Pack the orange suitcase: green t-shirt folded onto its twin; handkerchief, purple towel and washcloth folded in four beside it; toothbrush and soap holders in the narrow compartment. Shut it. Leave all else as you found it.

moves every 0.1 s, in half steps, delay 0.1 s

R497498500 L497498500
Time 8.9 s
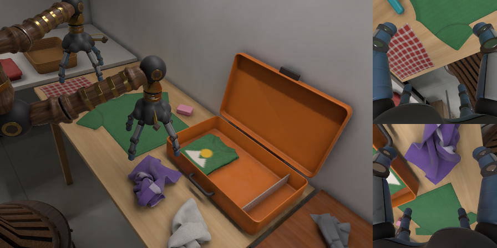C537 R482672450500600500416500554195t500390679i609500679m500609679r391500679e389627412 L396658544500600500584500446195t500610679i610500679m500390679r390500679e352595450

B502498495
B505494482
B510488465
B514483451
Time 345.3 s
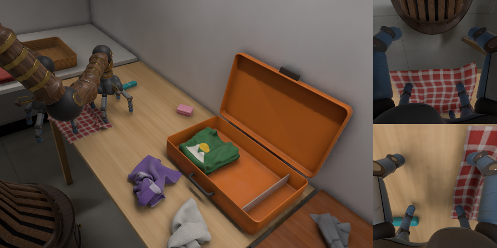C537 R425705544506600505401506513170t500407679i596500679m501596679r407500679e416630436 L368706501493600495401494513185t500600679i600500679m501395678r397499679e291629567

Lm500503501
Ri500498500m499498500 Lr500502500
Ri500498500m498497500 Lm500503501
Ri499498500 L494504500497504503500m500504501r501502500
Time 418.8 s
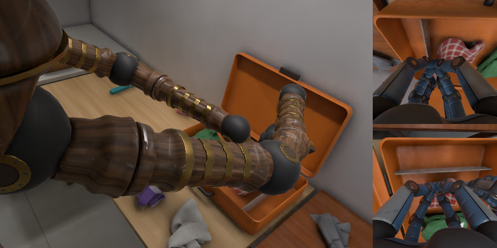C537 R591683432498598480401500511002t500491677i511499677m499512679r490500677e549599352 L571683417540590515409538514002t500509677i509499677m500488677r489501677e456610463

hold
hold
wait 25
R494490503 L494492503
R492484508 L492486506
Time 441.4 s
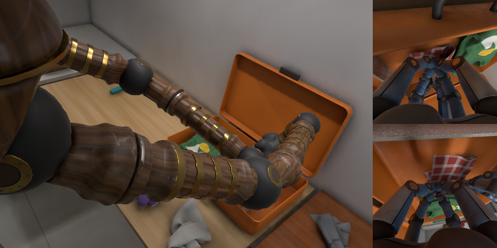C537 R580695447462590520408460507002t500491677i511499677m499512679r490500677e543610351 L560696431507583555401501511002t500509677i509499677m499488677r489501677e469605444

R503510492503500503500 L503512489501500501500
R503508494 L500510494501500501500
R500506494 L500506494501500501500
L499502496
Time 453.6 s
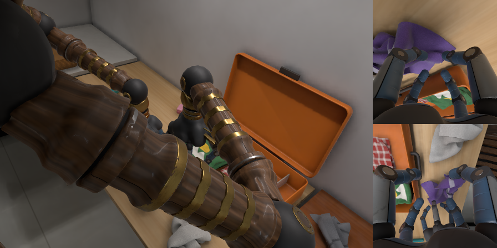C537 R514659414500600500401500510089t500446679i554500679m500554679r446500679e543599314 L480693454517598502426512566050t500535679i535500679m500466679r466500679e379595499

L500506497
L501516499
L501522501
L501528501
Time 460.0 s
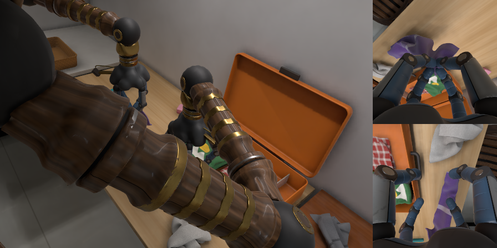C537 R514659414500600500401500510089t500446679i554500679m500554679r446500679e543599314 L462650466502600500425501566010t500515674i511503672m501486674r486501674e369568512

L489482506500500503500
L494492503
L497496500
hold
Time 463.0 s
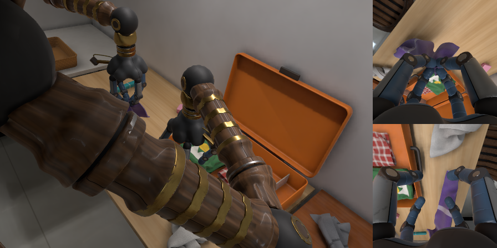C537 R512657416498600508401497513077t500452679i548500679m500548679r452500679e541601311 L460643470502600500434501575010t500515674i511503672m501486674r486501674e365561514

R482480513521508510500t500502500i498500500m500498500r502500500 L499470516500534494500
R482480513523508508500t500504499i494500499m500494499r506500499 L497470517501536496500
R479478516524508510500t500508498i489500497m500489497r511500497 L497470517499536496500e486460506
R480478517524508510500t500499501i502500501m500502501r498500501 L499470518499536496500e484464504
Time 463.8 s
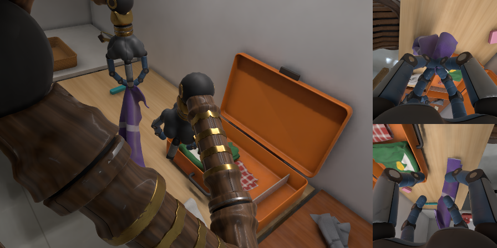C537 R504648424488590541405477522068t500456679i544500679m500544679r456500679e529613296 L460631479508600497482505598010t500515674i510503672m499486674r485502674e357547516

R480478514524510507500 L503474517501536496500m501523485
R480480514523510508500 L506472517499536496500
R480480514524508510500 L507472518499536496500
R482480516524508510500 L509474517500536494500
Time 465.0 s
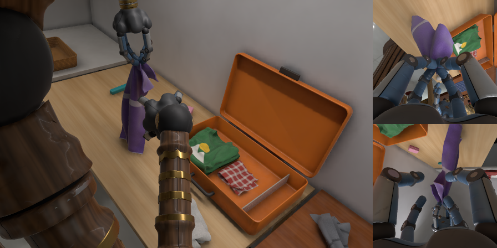C537 R490633439486552584418446519070t500455679i545500679m500545679r455500679e500629280 L466614491516598491562497578010t500515674i508503671m497485674r485503674e353536516

R479480516525510508500e472504483 L513478518506536492500
R479480516524510510500e484498487 L514478517506536492500
R480482514523508508500e494498492 L514478514504534493500
R482484513521506507500e494500494 L513482516504530493500
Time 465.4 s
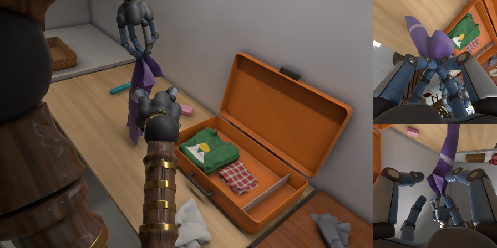C537 R486628443489535593423438515070t500455679i545500679m500545679r455500679e494630277 L469609496519597488581491557010t500515674i508503671m497485674r485503674e352536516

R484486510518506507500e490504499 L513484513503526494500
R486488509516506507500e487506501 L510486510503522494500
R489490506511504506500e489506503 L507488507501518496500r524497484
R492490503508502503500e494504503 L504490504503512497500
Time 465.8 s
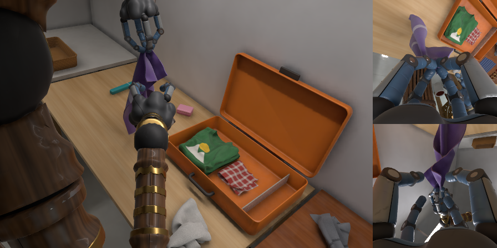C537 R483625447492521597427432509070t500455679i545500679m500545679r455500679e492631276 L472606499521597486591486539010t500515674i508502671m497485674r485503674e353536516

Re500500503 L503494500501506499500
R500498497503502500500
hold
hold
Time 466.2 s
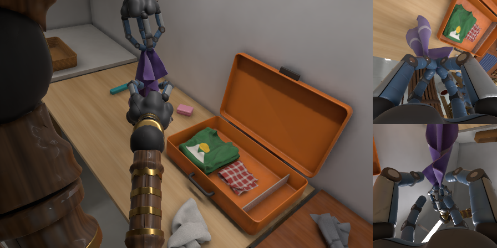C537 R482624448494517598428431507070t500455679i545500679m500545679r455500679e490631276 L473605501522597485593484533010t500515674i508502671m497485674r485503674e354536516

hold
hold
hold
R500500494 L501496496
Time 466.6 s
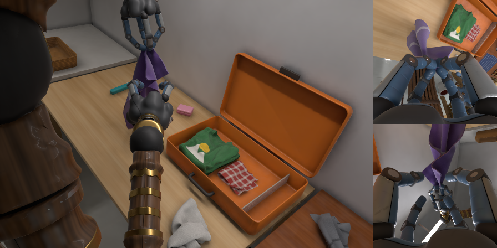C537 R482624448494517598428431507070t500455679i545500679m500545679r455500679e490631276 L473605500522597485593484533010t500515674i508502671m497485674r485503674e354536516

hold
L500498494
hold
hold
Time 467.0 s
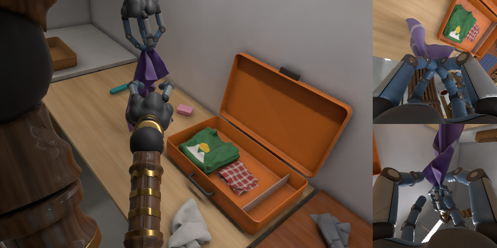C537 R482624447494517598428431507070t500455679i545500679m500545679r455500679e490631275 L473605500522597485593484534010t500515674i508502671m497485674r485503674e354536516

hold
B499502500
R500498497 B496508500
B492516499
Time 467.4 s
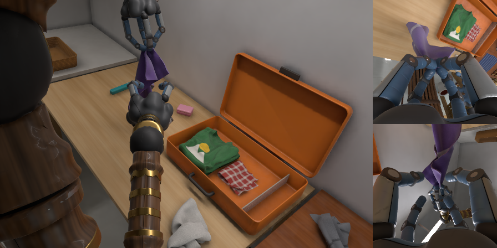C537 R482624447494517598428431507070t500455679i545500679m500545679r455500679e490631275 L473605500522597485593484534010t500515674i508502671m497485674r485503674e353536516

B488525499
B483534499
B480541499
B477547498
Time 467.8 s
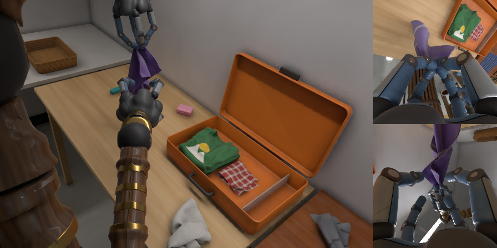C537 R472624451494517598428431507070t500455679i545500679m500545679r455500679e479631280 L463605504521597486593485533010t500515674i508502671m497485674r485503674e343536521

B475552498
B473555498
B472557498
B471558498
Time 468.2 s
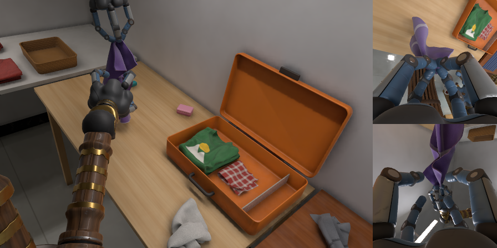C537 R449624462494517598428431508070t500455679i545500679m500545679r455500679e455631290 L440605515521597485593484533010t500515674i508502671m497485674r485503674e321536532

B472557498
B473554498
B475550498
B478545498
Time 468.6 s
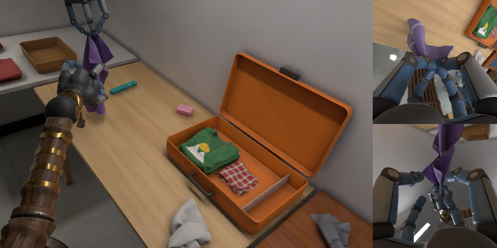C537 R423624473495517598428431509070t500455679i545500679m500545679r455500679e429631301 L415605526522596485593484532010t500515674i508502671m497485674r485503674e297536544

B481539499
B485532499
B489523499
B493514500
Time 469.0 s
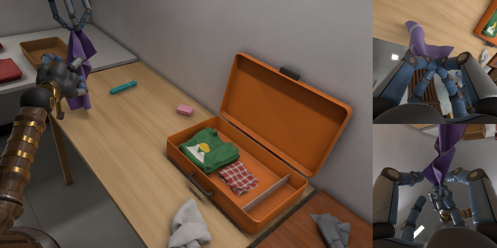C537 R406624481496517598428431509070t500455679i545500679m500545679r455500679e411631309 L398605534522596485593484532010t500515674i508502671m497485674r485503674e280536552

B497506500
hold
hold
hold
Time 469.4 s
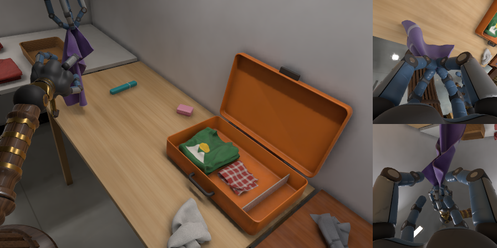C537 R403624483496517598428431509070t500455679i545500679m500545679r455500679e407631311 L395605536521597485594484532010t500515674i508502671m497485674r485503674e276536554

hold
hold
hold
hold
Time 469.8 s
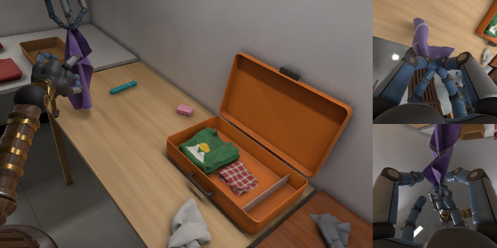C537 R402624483496517598428431509070t500455679i545500679m500545679r455500679e407631311 L395605536521597485594484532010t500515674i508502671m497485674r485503674e276536554

hold
hold
hold
hold
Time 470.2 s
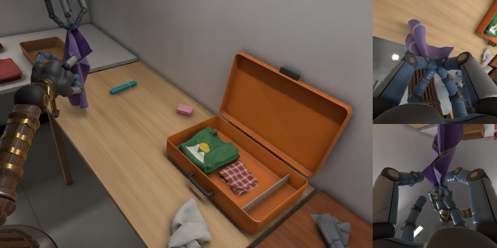C537 R403624483496517598428431509070t500455679i545500679m500545679r455500679e407631311 L395605536521597485594484532010t500515674i508502671m497485674r485503674e276536554

hold
hold
hold
hold
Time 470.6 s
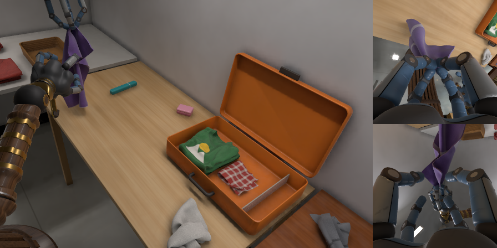C537 R402624483496517598428431509070t500455679i545500679m500545679r455500679e407631311 L395605536521597485594484532010t500515674i508502671m497485674r485503674e276536554

hold
hold
hold
hold
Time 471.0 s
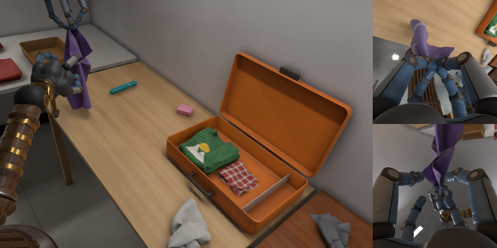C537 R402624483496517598428431509070t500455679i545500679m500545679r455500679e407631311 L395605536521597485594484532010t500515674i508502671m497485674r485503674e276536554

hold
hold
hold
hold
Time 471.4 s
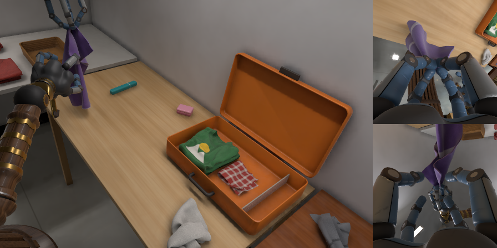C537 R402624483496517598428431509070t500455679i545500679m500545679r455500679e407631311 L395605536521597485594484532010t500515674i508502671m497485674r485503674e276536554

hold
hold
hold
hold
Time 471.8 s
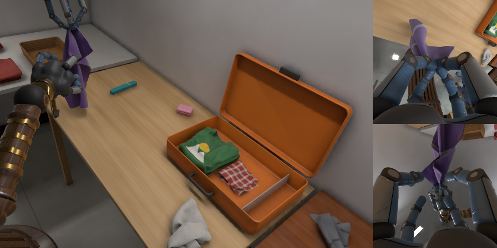C537 R402624483496517598428431509070t500455679i545500679m500545679r455500679e407631311 L395605536521597485594484532010t500515674i508502671m497485674r485503674e276536554

hold
hold
hold
hold
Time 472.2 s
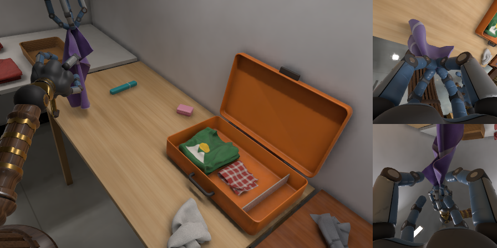C537 R402624483496517598428431509070t500455679i545500679m500545679r455500679e407631311 L395605536521597485594484532010t500515674i508502671m497485674r485503674e276536554

hold
hold
hold
hold
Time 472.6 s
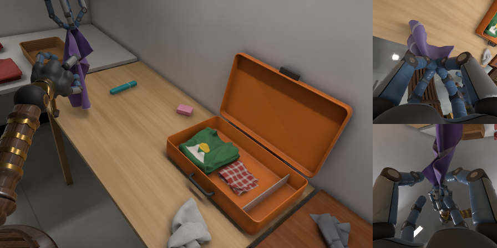C537 R402624483496517598428431509070t500455679i545500679m500545679r455500679e407631311 L395605536521597485594484532010t500515674i508502671m497485674r485503674e276536554

hold
hold
hold
hold
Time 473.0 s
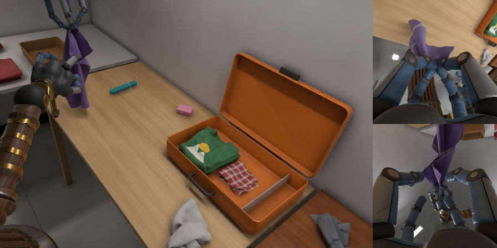C537 R402624483496517598428431509070t500455679i545500679m500545679r455500679e407631311 L395605536521597485594484532010t500515674i508502671m497485674r485503674e276536554

hold
hold
hold
hold
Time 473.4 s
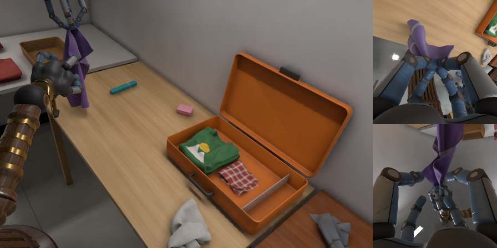C537 R402624483496517598428431509070t500455679i545500679m500545679r455500679e407631311 L395605536521597485594484532010t500515674i508502671m497485674r485503674e276536554

hold
hold
hold
hold
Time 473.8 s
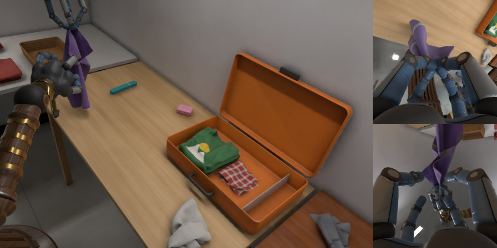C537 R402624483496517598428431509070t500455679i545500679m500545679r455500679e407631311 L395605536521597485594484532010t500515674i508502671m497485674r485503674e276536554

hold
hold
hold
hold
